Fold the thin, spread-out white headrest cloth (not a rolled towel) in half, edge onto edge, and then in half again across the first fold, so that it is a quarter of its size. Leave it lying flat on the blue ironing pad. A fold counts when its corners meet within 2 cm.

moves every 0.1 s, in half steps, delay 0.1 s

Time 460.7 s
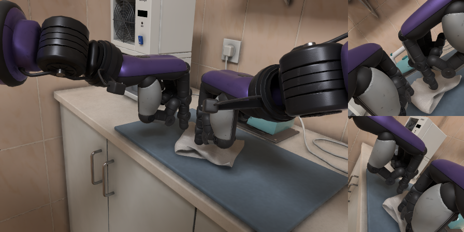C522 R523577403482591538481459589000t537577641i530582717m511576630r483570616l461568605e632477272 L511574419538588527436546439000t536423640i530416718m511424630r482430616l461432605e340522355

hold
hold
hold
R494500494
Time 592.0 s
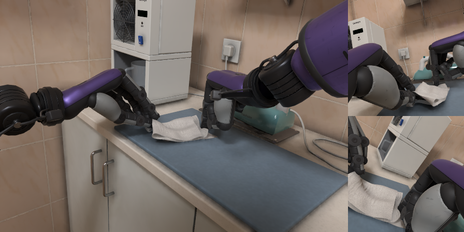C522 R531585445481591538480459589000t537576641i530581717m511576630r483570616l461568605e606463301 L488579437575560528473567431000t525431719i536409720m507412719r478412712l452409692e328590325

R499502499i500503501
R499504499
R500506497i499504501
hold
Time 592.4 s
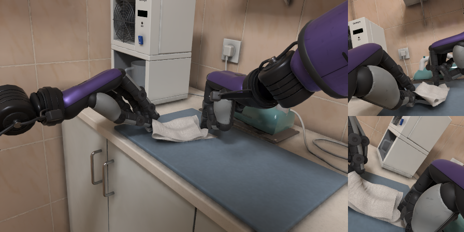C522 R531586445481591538480459589000t537576641i531581717m511576630r483570616l461568605e606464301 L488579437575560528473567431000t525431719i536409720m507412719r478412712l452409692e328590325

Ri499505502
hold
Ri499506502
hold
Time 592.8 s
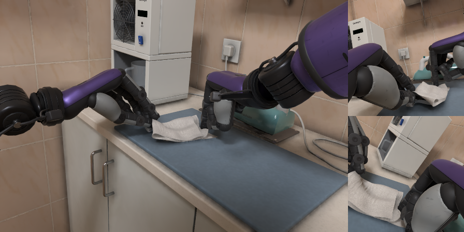C522 R531586445481591538480459589000t537577641i530584718m511576630r483570616l461568605e606464301 L488579437575560528473567431000t525431719i536409720m507412719r478412712l452409692e328590325

hold
Ri499504501
R503504500
R506504500
R511506500
R514504500
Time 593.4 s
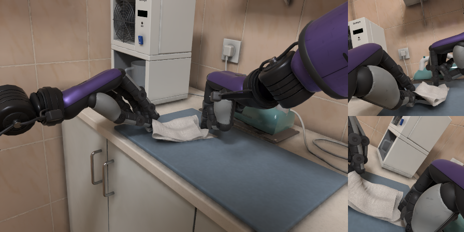C522 R531586445481591538480459589000t537577641i530583718m511576630r483570616l461568605e606464301 L488579437575560528473567431000t525431719i536409720m507412719r478412712l452409692e328590325

R514504500
R513504496
R513504493
R511504491
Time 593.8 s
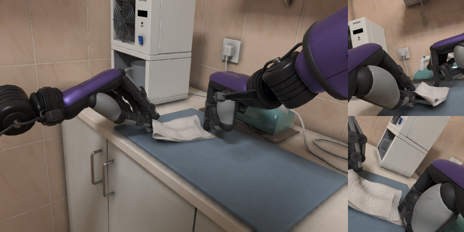C522 R533586446481591538480459589000t537577641i530584718m511576630r483570616l461568605e608465300 L488579437575560528473567431000t525431719i536409720m507412719r478412712l452409692e328590325

R511504491
R511504491
R510504493
hold
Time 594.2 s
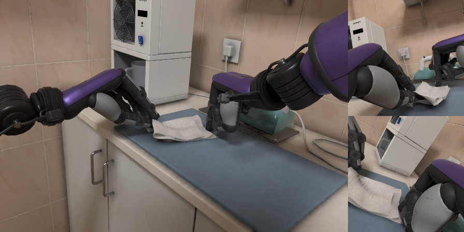C522 R535586444481591538480459589000t537577641i530585718m511576630r483570616l461568605e610466298 L488579437575560528473567431000t525431719i536409720m507412719r478412712l452409692e328590325

hold
Ri499502501
hold
R500498497500500500500i500501500
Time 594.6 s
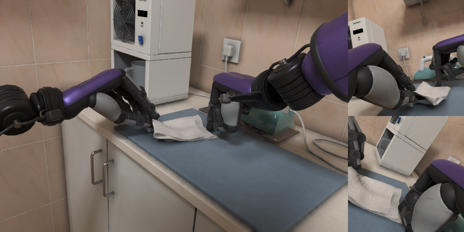C522 R536586444481591538480459589000t537577641i530586719m511576630r483570616l461568605e610466298 L488579437575560528473567431000t525431719i536409720m507412719r478412712l452409692e328590325

R503494497
R504494499499502499500i500499500
R499496504i500498499
R493496507
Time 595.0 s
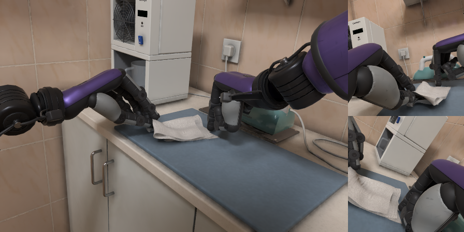C522 R536586444481591538481459589000t537577641i530586719m511576630r483570616l461568605e609465298 L489579437575560528473567431000t525431719i536409720m507412719r478412712l452409692e328590325

R493498507i500498500
R496498504i500498500
Ri501496499
Ri500499500
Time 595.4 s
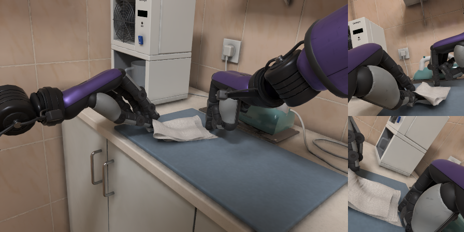C522 R535586446482591537481460589000t537577641i530583718m511576630r483570616l461568605e607464300 L488579437575560528473567431000t525431719i536409720m507412719r478412712l452409692e328590325

R500498497i500501500
hold
hold
Ri500499500
